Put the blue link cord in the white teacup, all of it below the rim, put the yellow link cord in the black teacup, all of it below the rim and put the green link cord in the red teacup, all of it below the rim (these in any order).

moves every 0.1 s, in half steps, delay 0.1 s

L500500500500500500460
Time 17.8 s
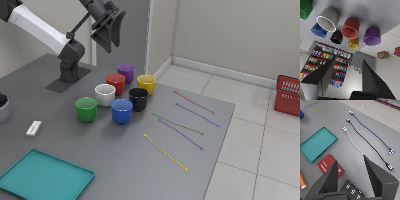C532 R439618324561575525550487415075 L478605490571567478518513597075

L500500500500500500460
L500500500500500500460
L500500500500500500477
hold
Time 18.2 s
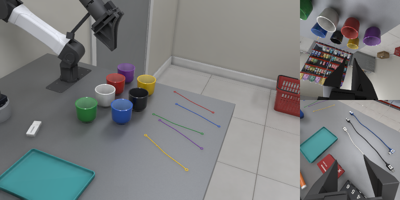C532 R439618324561575525550487415075 L478605490571567478518513597015

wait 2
L510502497500502500500
L524508489502506499500
L548514478502514499500
L570518466503522498500
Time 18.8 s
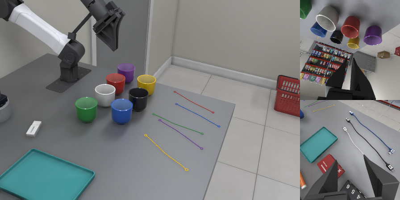C532 R439618324561575525550487415075 L481605488571567476521513597015

L589520459504526495500
L600524453504530495500
L603526456503530498500
L604530458504532499500
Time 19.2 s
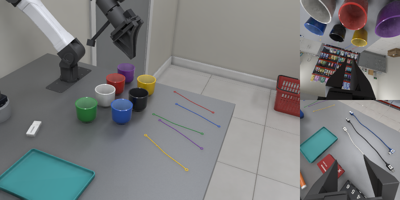C532 R439618324561575525550487415075 L499609480568565465538510592015

L600526456505532496500
L599524454504532495500
L602524452504530495500
L605524452505530496500
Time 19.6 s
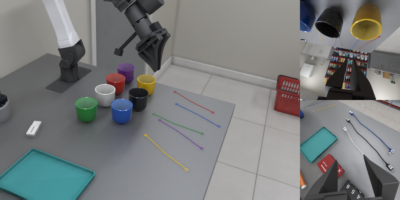C532 R439618324561575525550487415075 L519614472561564454556506582015

L603526450505532496500
L600528453503532498500
L591532457504530499500
L585538460506528501500
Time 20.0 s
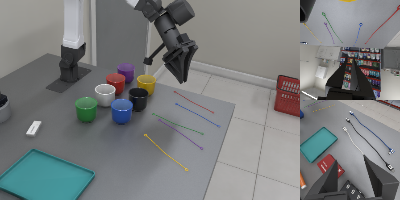C532 R439618324561575525550487415075 L540619462552564444572502569015

L560544469508520504500
L532550483513510510500
L509540493511504511500
L502522496
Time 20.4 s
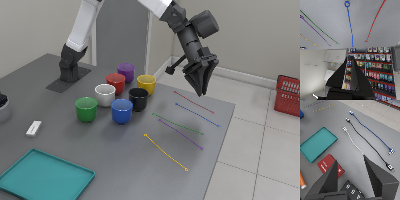C532 R439618324561575525550487415075 L550627457544569443579500561015

hold
hold
L499514496503500500500
L497528492
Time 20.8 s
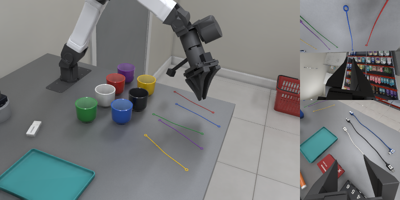C532 R439618324561575525550487415075 L550628457543570443580500561015

L495546494
L496556498
L497554500
L498544501
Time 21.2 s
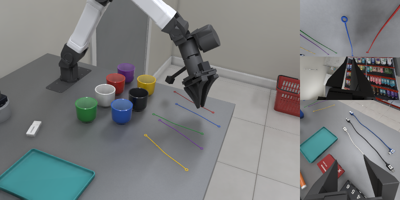C532 R439618324561575525550487415075 L550638456543571444580500560015

L498536501
L498530497
hold
L498512501
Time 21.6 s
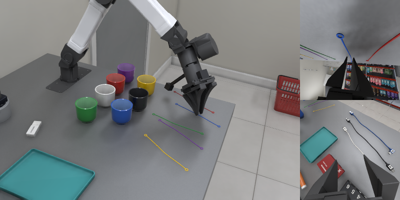C532 R439618324561575525550487415075 L550642456543570444580499560015

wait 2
L497512500500500503490
L497512500
L498512497501500502500
hold
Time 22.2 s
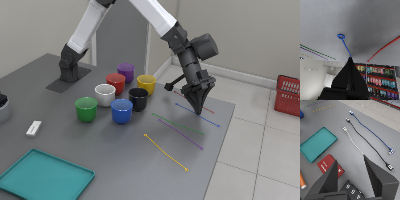C532 R439618324561575525550487415075 L550642456543570443580500560001

L498506501
L497494500
L497472500
L496442498500500500500
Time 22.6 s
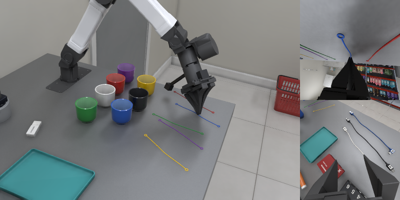C532 R439618324561575525550487415075 L550641456543571444580500560001

L490412497496504495500
L479392499495506494500
L465384497492510493500
L455384497492510493500
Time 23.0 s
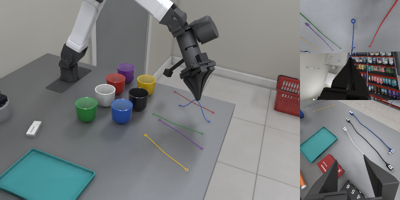C532 R439618324561575525550487415075 L546622456542568440582500558001

L442394500494510495500
L424406503495510496500
L408430508495510496500
L393456509499512498500
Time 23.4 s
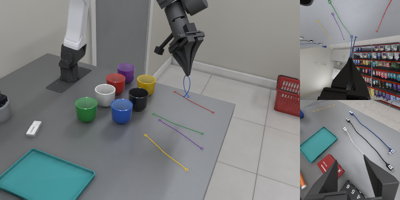C532 R439618324561575525550487415075 L534605456540565435585500553001

L384480507501512502500
L381496503501512502500
L381504506501512502500
L378504509503514500500
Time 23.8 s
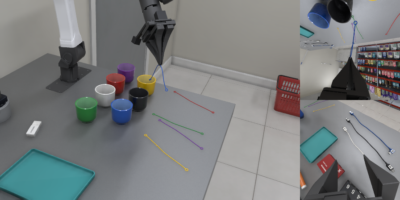C532 R439618324561575525550487415075 L509601458534565432589500545001

L378504509503514500500
L378506509501514502500
L386510510501512502500
L402510510503510500500
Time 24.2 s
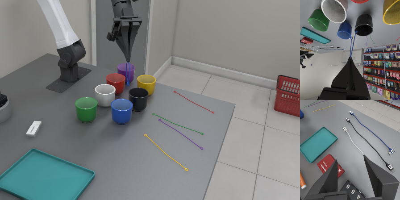C532 R439618324561575525550487415075 L485601460528566430593500537001

L425508508503508500500
L446504506
L465504504501502502500
hold
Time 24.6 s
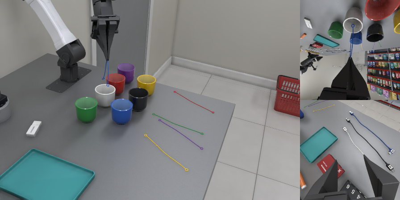C532 R439618324561575525550487415075 L474602461525567430594499533001

hold
hold
hold
hold
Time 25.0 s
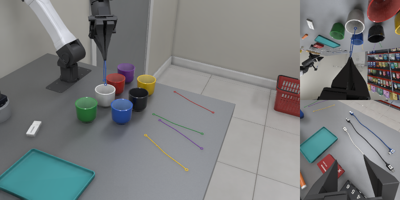C532 R439618324561575525550487415075 L473602461525567430594500533001

hold
hold
hold
hold
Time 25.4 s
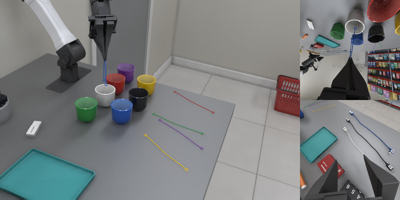C532 R439618324561575525550487415075 L473602461525567430594500533001

hold
hold
hold
hold
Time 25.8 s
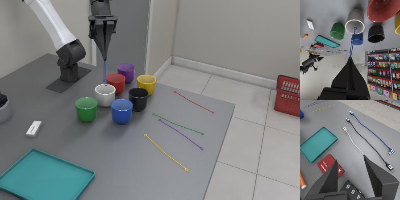C532 R439618324561575525550487415075 L473602461525567430594500533001

L499516498504500502500
L499530498508500504500
L500546500515500506500
L500554500516500505500
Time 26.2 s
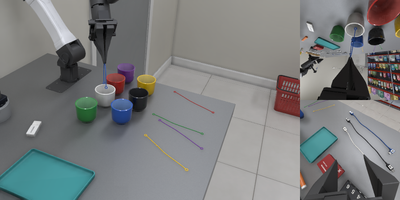C532 R439618324561575525550487415075 L473606461524569432594500533001

L495556496518500501500
L488556494520500497500
L491556495521500494500
L500558500522498493500
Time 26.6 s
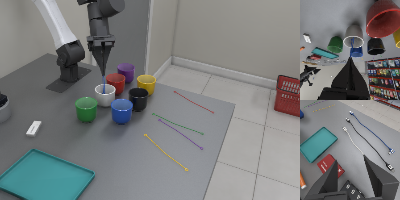C532 R439618324561575525550487415075 L472616460524578442594495533001

L516554505521498488500
L529548505519498485500
L525546503515498486500
L514548502511500489500
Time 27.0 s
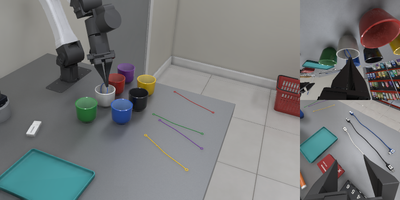C532 R439618324561575525550487415075 L476628461533583454593482533001

L504544502507500489500
L500538500504500492500
L499524498
hold
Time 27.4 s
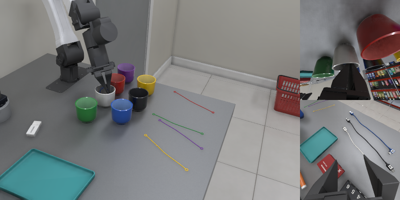C532 R439618324561575525550487415075 L476635461537582457592476532001

L502502499
hold
hold
hold
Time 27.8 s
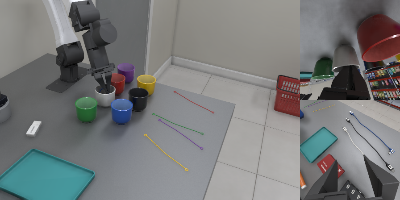C532 R439618324561575525550487415075 L476635461537582457591476532001

hold
L500502500500500500511
hold
hold
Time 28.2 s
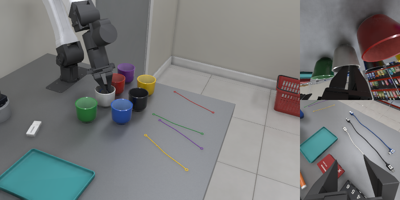C532 R439618324561575525550487415075 L477635461537582457591476533012

hold
L498496501
L498478501
L498452501497498500500
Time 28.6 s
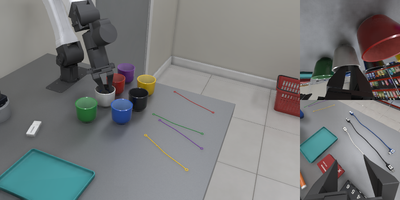C532 R439618324561575525550487415075 L476634461537582457592476532012

L502418499493490498500
L512410486489482499500
L537434459484476499500
L559468432483472501500
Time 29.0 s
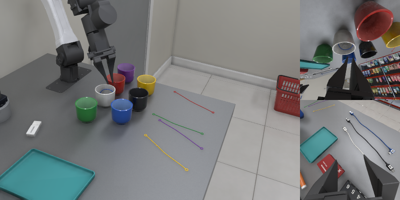C532 R439618324561575525550487415075 L478620459541579455588477541012

L572494417483470501500
L577504410482470499500
L576508406482470499500
L577510403482470499500
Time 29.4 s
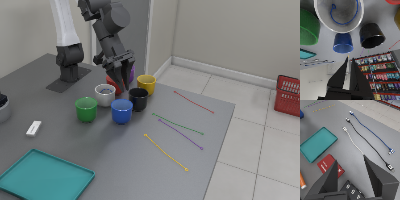C532 R439618324561575525550487415075 L492619443550574455578483560012

L576510406482470499500
L574512410483470501500
L577512410483470501500
L575516414484472499500
